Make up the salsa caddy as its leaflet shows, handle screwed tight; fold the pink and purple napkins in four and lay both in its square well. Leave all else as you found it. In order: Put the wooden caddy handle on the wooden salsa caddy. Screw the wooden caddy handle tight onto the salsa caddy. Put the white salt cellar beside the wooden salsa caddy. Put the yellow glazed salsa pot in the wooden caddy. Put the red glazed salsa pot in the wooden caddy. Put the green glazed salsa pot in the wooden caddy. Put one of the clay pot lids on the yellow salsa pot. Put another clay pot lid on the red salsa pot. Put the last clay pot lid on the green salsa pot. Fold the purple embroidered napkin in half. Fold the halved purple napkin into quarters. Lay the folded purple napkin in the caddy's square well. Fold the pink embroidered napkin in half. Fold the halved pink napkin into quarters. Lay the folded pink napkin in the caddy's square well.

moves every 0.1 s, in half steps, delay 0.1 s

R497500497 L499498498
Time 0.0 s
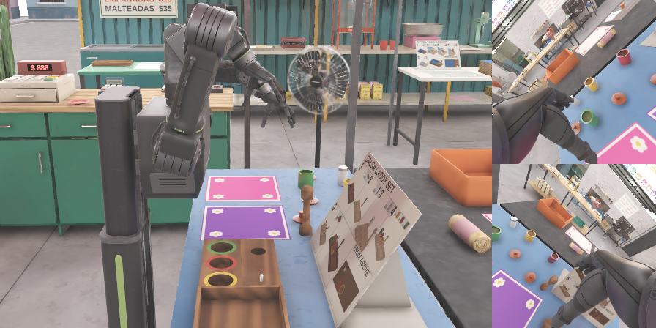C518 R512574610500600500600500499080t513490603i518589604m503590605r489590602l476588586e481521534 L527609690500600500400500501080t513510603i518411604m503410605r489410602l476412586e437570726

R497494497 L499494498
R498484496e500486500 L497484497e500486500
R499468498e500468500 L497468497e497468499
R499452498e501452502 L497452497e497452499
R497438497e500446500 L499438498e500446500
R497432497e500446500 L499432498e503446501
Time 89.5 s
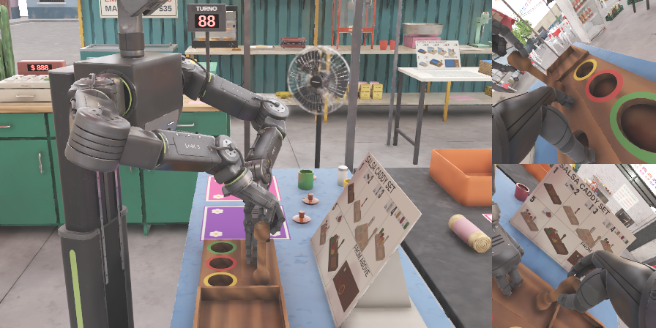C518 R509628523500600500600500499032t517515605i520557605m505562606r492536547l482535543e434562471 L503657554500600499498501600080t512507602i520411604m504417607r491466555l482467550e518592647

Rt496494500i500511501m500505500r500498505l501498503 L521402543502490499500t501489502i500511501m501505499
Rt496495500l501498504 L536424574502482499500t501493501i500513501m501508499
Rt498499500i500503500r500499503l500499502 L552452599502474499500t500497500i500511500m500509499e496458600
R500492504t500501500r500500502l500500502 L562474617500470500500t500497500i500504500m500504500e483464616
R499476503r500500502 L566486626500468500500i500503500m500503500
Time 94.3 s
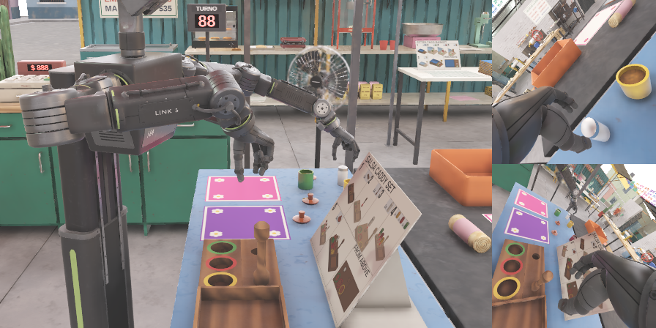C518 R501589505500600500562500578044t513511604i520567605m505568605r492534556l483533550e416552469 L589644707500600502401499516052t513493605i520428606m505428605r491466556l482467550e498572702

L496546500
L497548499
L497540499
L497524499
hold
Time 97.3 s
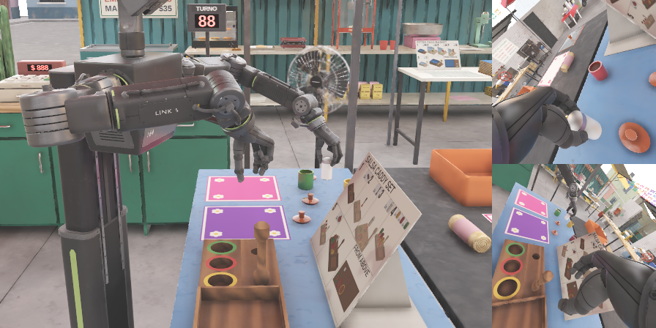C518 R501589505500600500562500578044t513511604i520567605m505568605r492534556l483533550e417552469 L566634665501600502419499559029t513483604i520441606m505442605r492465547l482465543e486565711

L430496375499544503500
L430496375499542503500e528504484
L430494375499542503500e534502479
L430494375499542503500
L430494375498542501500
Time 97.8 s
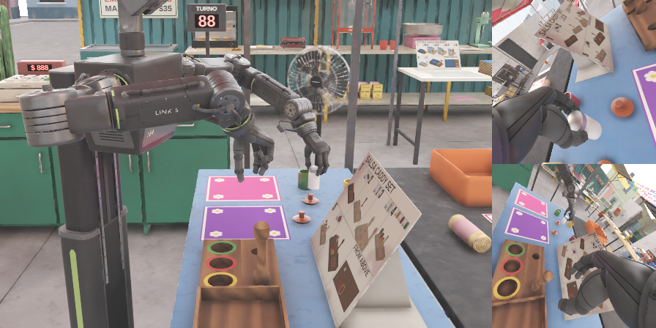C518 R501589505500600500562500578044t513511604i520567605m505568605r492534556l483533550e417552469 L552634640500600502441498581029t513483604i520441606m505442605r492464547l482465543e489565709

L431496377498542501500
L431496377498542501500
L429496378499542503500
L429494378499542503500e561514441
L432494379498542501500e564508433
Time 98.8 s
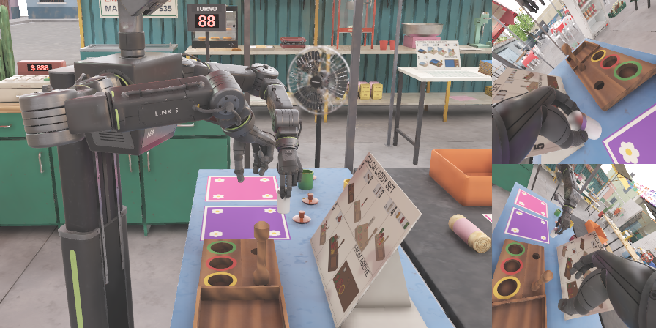C518 R501589505500600500562500578044t513511604i520567605m505568605r492534556l483533550e416552469 L524632590500600502497498600029t513483604i520441605m505442605r492464547l482465543e512570685

L432494379498540501500e548512381
L432498384498540501500e541510378
L439512396498536501500
L450528415500530500500
L464546443500520500500
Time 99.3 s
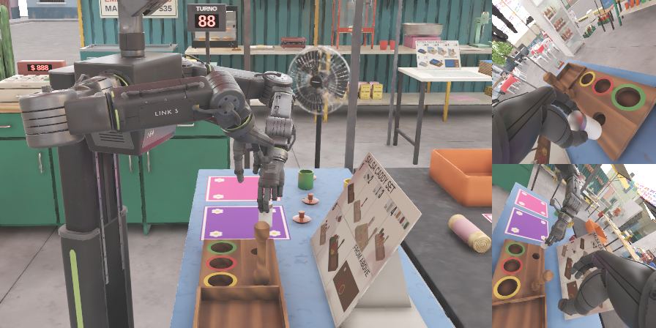C518 R501589505500600500562500578044t513511604i520567605m505568605r492534556l483533550e416552469 L511633565500600502525498597029t513483604i520441605m505442605r492464547l482465543e522573661

L477558468498512501500
L488560488
L497552497497502499500
L499532503
L499516503
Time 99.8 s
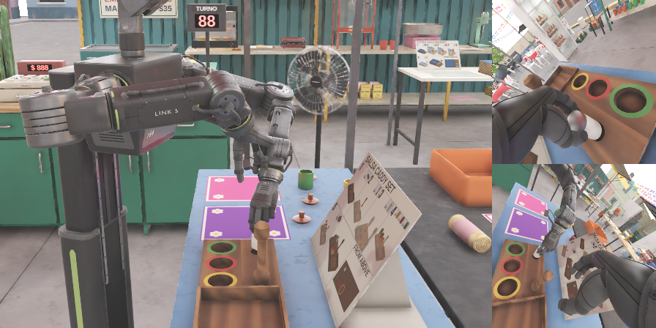C518 R501589505500600500562500578044t513511604i520567605m505568605r492534556l483533550e416552469 L508644559499600502533499595029t513483604i520441605m505442605r492464547l482465543e522580651

hold
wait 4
L500498504
L501498506
hold
L498498505
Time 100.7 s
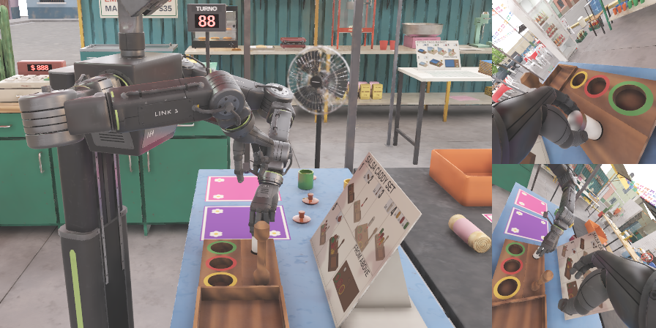C518 R501589505500600500562500578044t513511604i520567605m505568605r492534556l483533550e416552469 L508646559500600501532499595029t513483604i520441605m505442605r492464547l482465543e521582652

hold
hold
Lt500480495
hold
L498498501
L497500497
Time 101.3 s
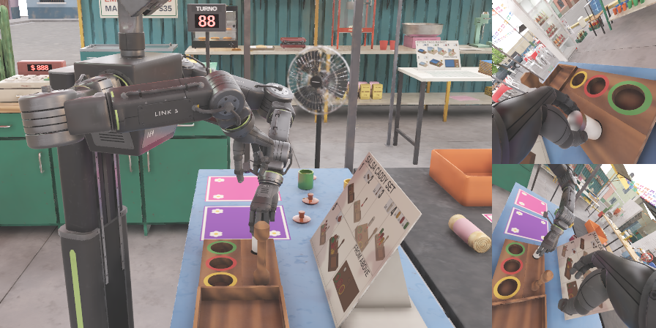C518 R501589505500600500562500578044t513511604i520567605m505568605r492534556l483533550e416552469 L508646560500600501532499595029t512483604i520441605m505442605r492464547l482465543e521582652

L497502497
L497506499
L498510501
L499512503
L497512503
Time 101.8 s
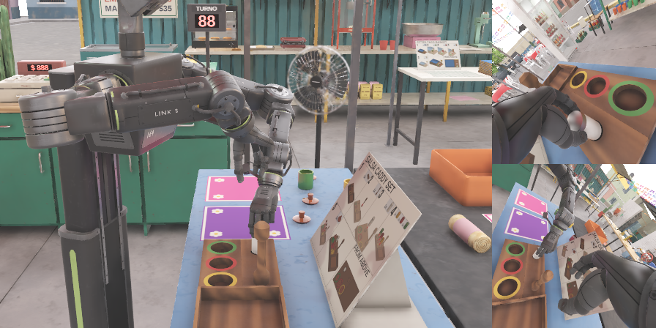C518 R501589505500600500562500578044t513511604i520567605m505568605r492534556l483533550e416552469 L507647559500600501533499595029t512483604i520441605m505442605r492464547l482465543e521582651

L497512503
L497512503t503480495m500510496
L499512503
L499512503
L499510503
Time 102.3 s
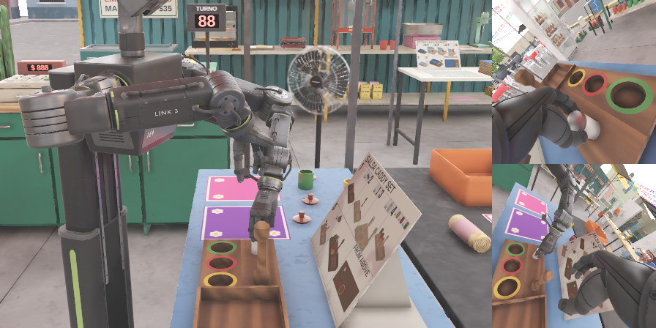C518 R501589505500600500562500578044t513511604i520567605m505568605r492534556l483533550e416552469 L507650559500600501533499595029t513483604i520441605m505442605r492464547l482465543e521584651

L499510503
hold
L497504503
hold
hold
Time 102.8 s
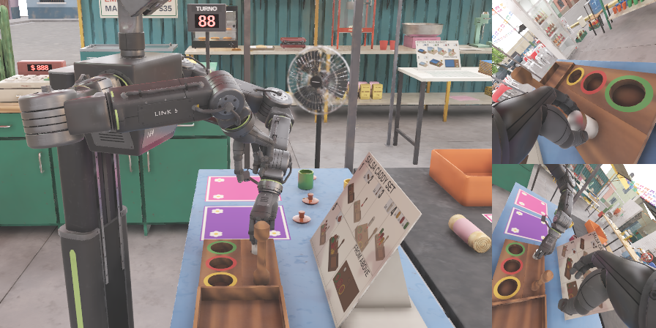C518 R501589505500600500562500578044t513511604i520567605m505568605r492534556l483533550e416552469 L507651559500600501532499595029t513483605i520442605m505442605r492464547l482465543e520585651

L499498503
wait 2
Lt500480495
Lt500482496i499509498m500508497
Lt500492499i500504499m500504499
Lt501500500i500499500m500501500
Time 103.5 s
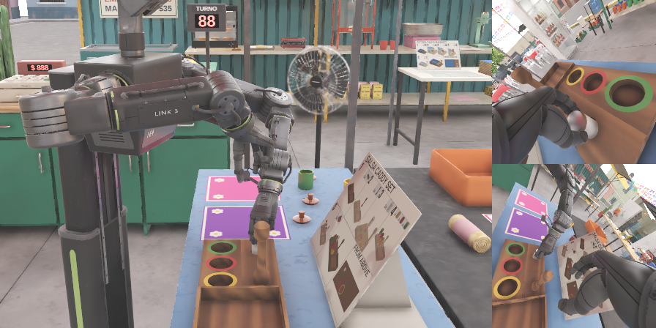C518 R501589505500600500562500578044t513511604i520567605m505568605r492534556l483533550e416552469 L507651559500600501532499595029t513484605i520442605m505442605r492464547l482465543e520585651

Lt501501500m500499500
Lt500501500i500498500m500498500
Lt500502500i500498500m500498500
Lt500503500i500496500m500496500
Lt500505500i500493500m500493500r500500501l500500501
L498500501t500503500r500501505l500502504
Lm500496500r500500504l500501503
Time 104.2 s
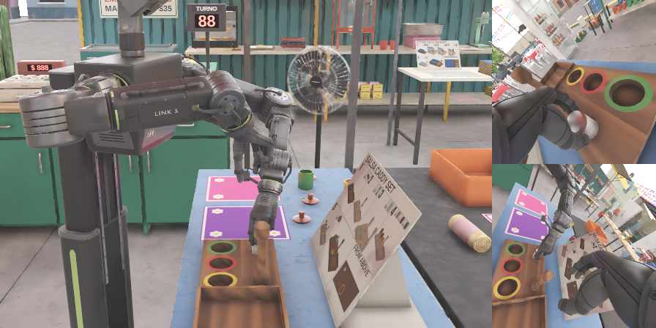C518 R501589505500600500562500578044t513511604i520567605m505568605r492534556l483533550e416552469 L507651559500600501532499595042t513489605i520434606m505435605r492465548l482465544e520585651

Lm500498500r500501502
L499488503r500502503l501501502
L497472503l501501503
L501444506500498500500t500499500
L506418513500496500500t500501500i500498500m500499500r500500501
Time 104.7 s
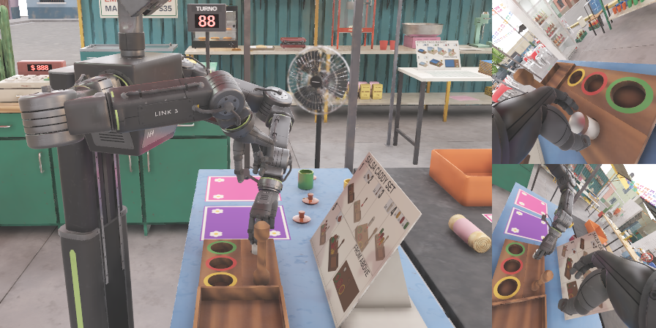C518 R501589505500600500562500578044t513511604i520567605m505568605r492534556l483533550e416552469 L507649559500600501532499595045t513490605i520432605m505432605r492467554l482467548e521584651

L521414534500488500500t500506500i500493500m500493500r500499501l500500501
L541426563500480500500t500512500i500488500m500488500
L561452589500470500500t500511500i500489500m500488500e489460594
L572474606500464500500m500493500
L578492614500462500500
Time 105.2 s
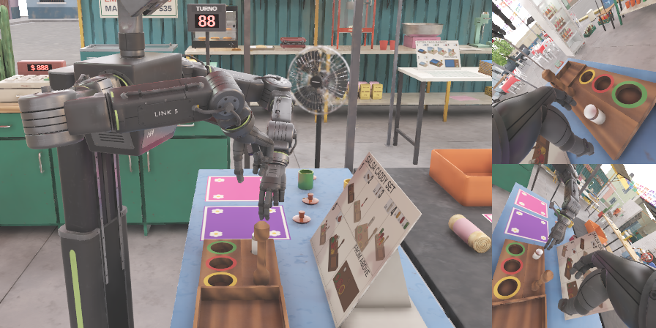C518 R501589505500600500562500578044t513511604i520567605m505568605r492534556l483533550e416552469 L515635569500600501520499598069t513501605i520420606m505420605r492466555l482467550e521576662

L579498616500460500500
L580500618500460500500
L580498618500460500500
L580498618500460500500
L580498618502460499500e454480570
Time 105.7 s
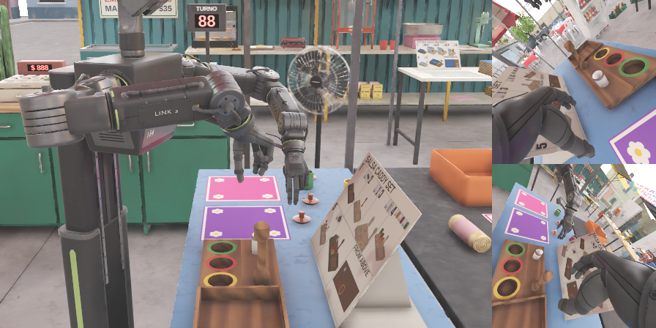C518 R501589505500600500562500578044t513511604i520567605m505568605r492534556l483533550e416552469 L532634593500600500492500600071t513503605i520419606m505419605r492466555l482467550e513573684

L580500618502460499500e456480560
L581500615502460499500
L581498615500460500500
L581498615500458500500
L580498618500458500500
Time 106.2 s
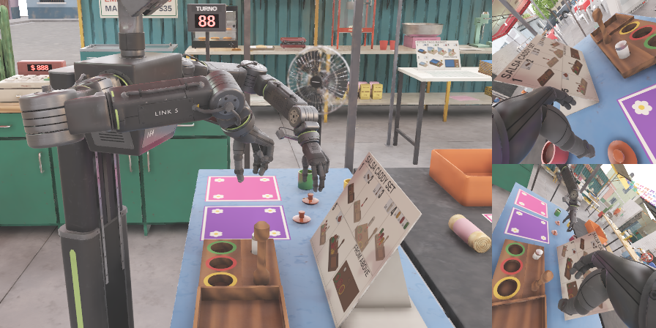C518 R501589505500600500562500578044t513511604i520567605m505568605r492534556l483533550e416552469 L549634617499600500464499593071t513503605i520419606m505419605r492466555l482467550e504569697

L579500616502458499500
L579498616501460497500
L579498616501460497500
L581498615501460497500
L579498616502460499500e497492503
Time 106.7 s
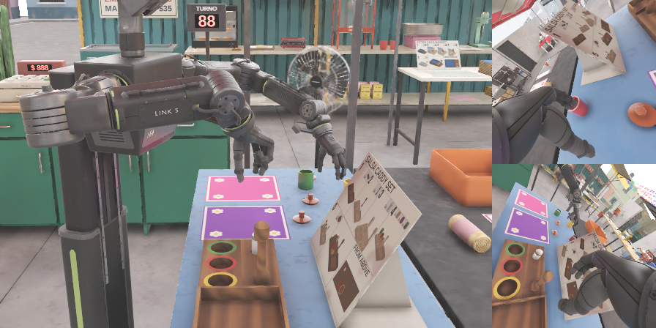C518 R501589505500600500562500578044t513511604i520567605m505568605r492534556l483533550e416552469 L566634641499600500438500579071t513503605i520419606m505419605r492466555l482467550e497568703

L579500616502460499500
L581498615502460499500
L576506609501462497500
L570516600501464497500
L554534579501472497500
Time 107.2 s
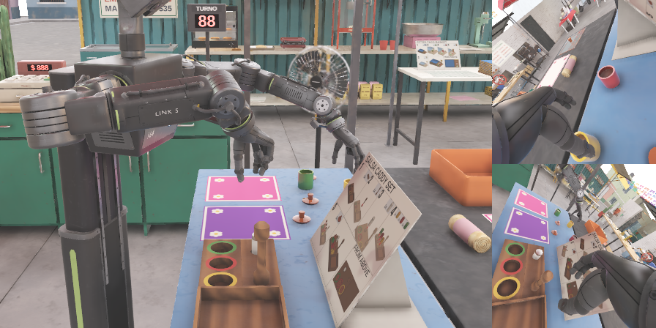C518 R501589505500600500562500578044t513511604i520567605m505568605r492534556l483533550e417552469 L583634664499600500419500558071t513503605i520419606m505419605r492466555l482467550e498568702

L537550554502480499500
L519556529502488499500
L507554512
L501540502
L500522500
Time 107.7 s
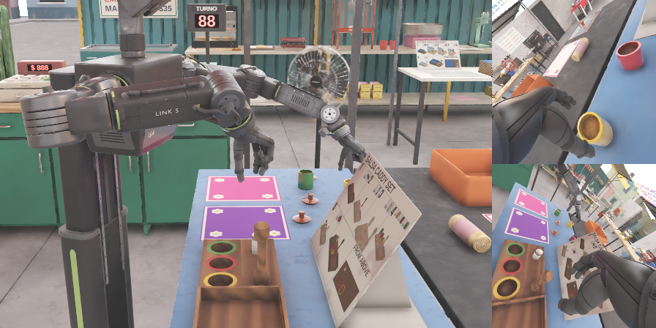C518 R501589505500600500562500578044t513511604i520567605m505568605r492534556l483533550e416552469 L590645674499600500412499548071t513503605i520419606m505419605r492466555l482467550e502573698

hold
L497502499
hold
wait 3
L497496497
hold
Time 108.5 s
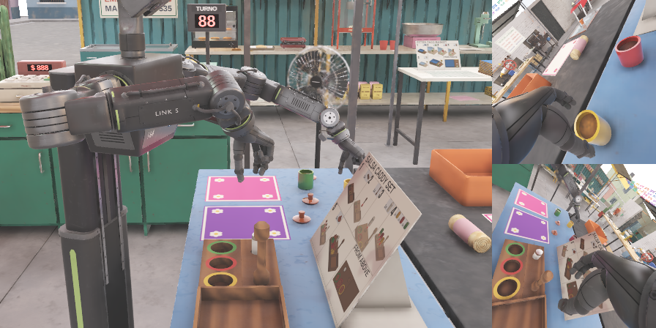C518 R501589505500600500562500578044t513511604i520567605m505568605r492534556l483533550e416552469 L590647673500600500412499548071t513503605i520419606m505419605r492466555l482467550e503575697

hold
hold
L497510499
L499522498
L499538498
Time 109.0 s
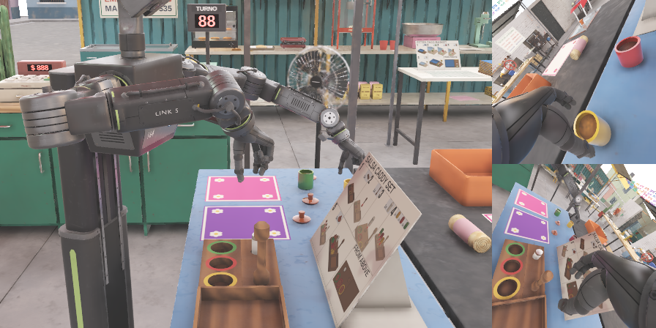C518 R501589505500600500562500578044t513511604i520567605m505568605r492534556l483533550e416552469 L590647673500600500412499548071t513503605i520419606m505419605r492466555l482467550e503575697

L499546498
L497548499
L496540502
L497524499
hold
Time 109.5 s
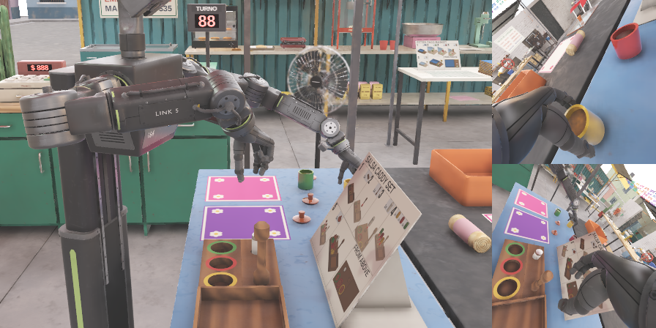C518 R501589505500600500562500578044t513511604i520567605m505568605r492534556l483533550e417552469 L590656673499600500412499548071t513503605i520419606m505419605r492466555l482467550e504580694

hold
Lt500498500i500502500m500503500
Lt500493500i500507500m500508500
Lt500489500i500511500m500512500
Lt500490500i500511500m500511500
Lt500492500i500504500m500505500
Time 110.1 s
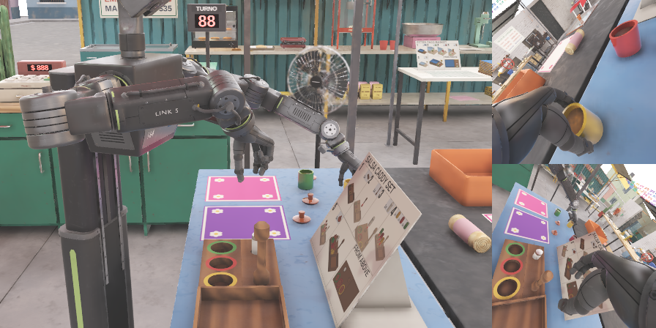C518 R501589505500600500562500578044t513511604i520567605m505568605r492534556l483533550e416552469 L590657673500600500412500548057t513496605i520426606m505426605r492466555l482467550e504581693

Lt500499500i500500499m500501500
Lt500491500i499503500m500504499r500500499l500499499
Lt501483498i499508499m500508498r500500497l500500498
L498496501t501481498i499509500m500510498l501500498
L498482501t501480497i499510499m500511498l501500498
L497462499499500498500i499511499r500500498l501500498e496474511
L497432497m500511498r500500498l500500498
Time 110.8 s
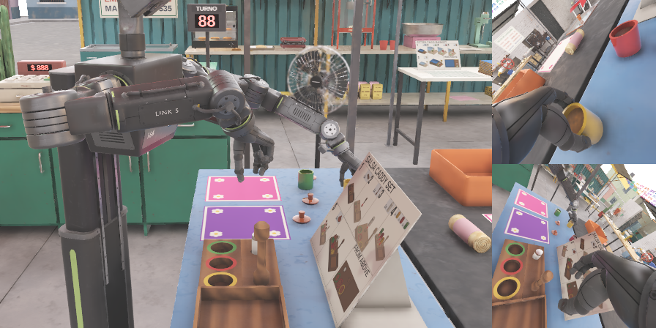C518 R501589505500600500562500578044t513511604i520567605m505568605r492534556l483533550e416552469 L590657673500600500412499548049t513492605i520430605m505430605r492466552l483467548e504580693

L494406496499502498500r500500498l500500498
L487392486500504500500
L480388474500508500500r500500498l500500498
L467398453500516500500
L452410434500522500500
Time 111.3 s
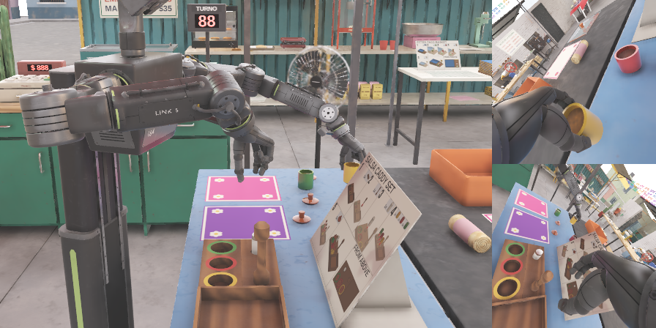C518 R501589505500600500562500578044t513511604i520567605m505568605r492534556l483533550e416552469 L589640671500600500413500550049t513492605i520430605m505430605r492467550l482467545e501571699

L438434412500530500500i499510499r499499499l500499499
L427454399498534501500
L421476388499536503500e492488508
L419488385499538503500e502492499
L417494385499538503500t500480497r500499499l500499500e508496494
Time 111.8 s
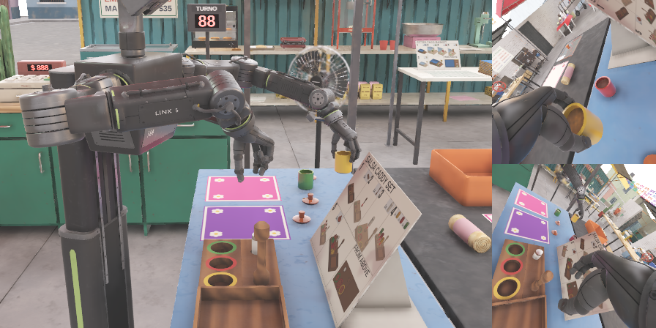C518 R501589505500600500562500578044t513511604i520567605m505568605r492534556l483533550e416552469 L577627654501600500425500566049t513492605i520430605m505430605r491466548l482466543e496566704

L417496384498540501500e511500491
L417498384498540501500e516504487
L417498384498540501500e525504478
L417498384498540501500
L417498384500538500500
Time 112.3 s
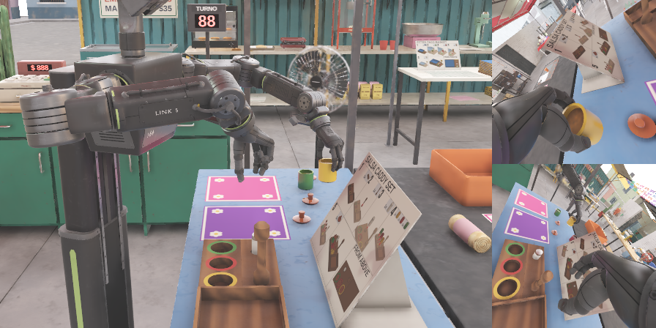C518 R501589505500600500562500578044t513511604i520567605m505568605r492534556l483533550e416552469 L560627631501600500445500584049t513492605i520430605m505430605r491465547l482465543e498565703

L417498384500538500500
L417498385500538500500
L419498385498540501500
L419498385498540501500e551510436
L417498385499538503500e553510427
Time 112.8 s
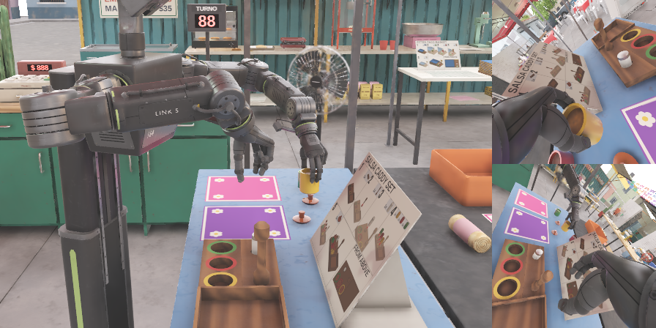C518 R501589505500600500562500578044t513511604i520567605m505568605r492534556l483533550e417552469 L544627607501600501470500595049t513492604i520430605m505430605r491465547l482465543e506567695

L418498387500538500500e553508420
L418498387500538500500e551512412
L418496387498538501500e549508407
L418496387498538501500
L418496387498538501500
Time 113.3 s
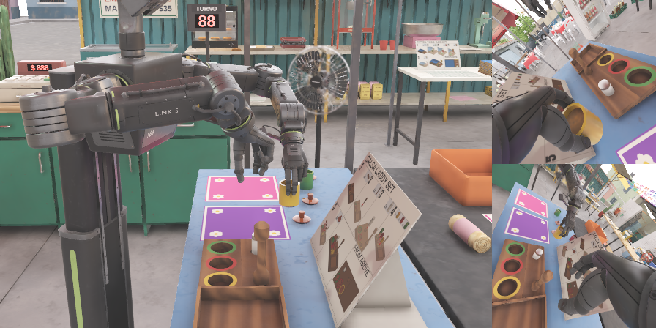C518 R501589505500600500562500578044t513511604i520567605m505568605r492534556l483533550e416552469 L527627583500600501497499600049t513492604i520430605m505430605r491465547l482465543e516569678

L418498387498538501500
L418498387498538501500
L418498387498538501500
L419498389500538500500e512508373
L419498389499538498500e503506368
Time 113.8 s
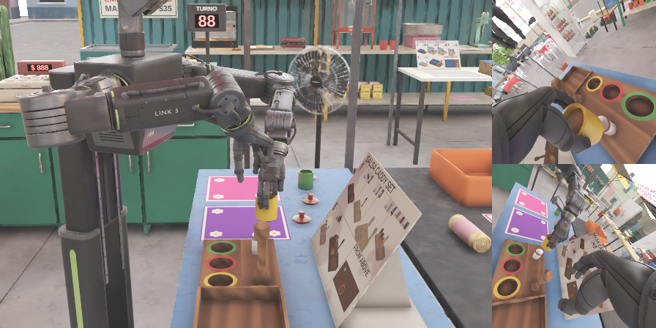C518 R501589505500600500562500578044t513511604i520567605m505568605r492534556l483533550e416552469 L510627559500600501525499597049t513492604i520430605m505430605r491465547l482465543e523572655

L419498389497538499500e493508370
L419500389497536499500e482514368
L420506391498536501500e471518369
L428526400498534501500
L436548414498530501500
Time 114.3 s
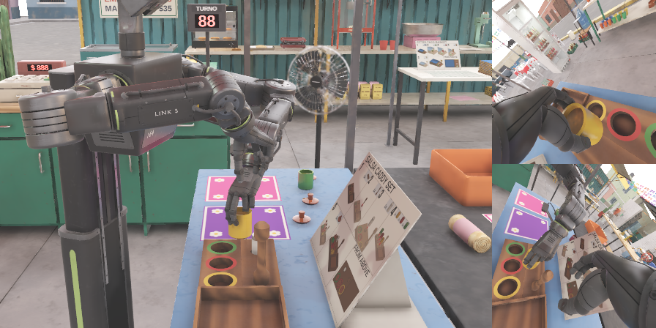C518 R501589505500600500562500578044t513511604i520567605m505568605r492534556l483533550e416552469 L494627536500600501550499587049t512492604i520430605m505430605r491465547l482465543e521574627

L453574438497522499500t502480497r500499500
L470588461497514499500e452578451
L486584482e458582479
L494568496e465576494
L499542503
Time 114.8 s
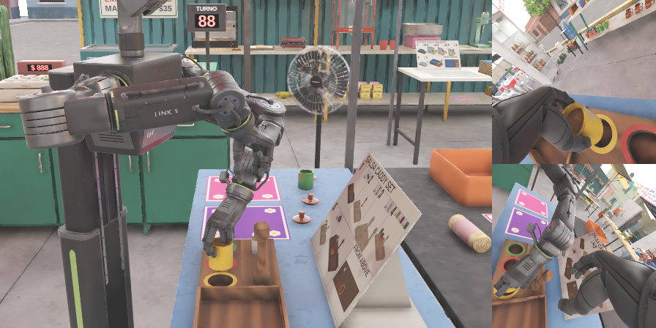C518 R501589505500600500562500578044t513511604i520567605m505568605r492534556l483533550e417552469 L484641522500600501563500578049t513492604i520430605m505430605r492464547l482465543e512586611

hold
hold
hold
hold
hold
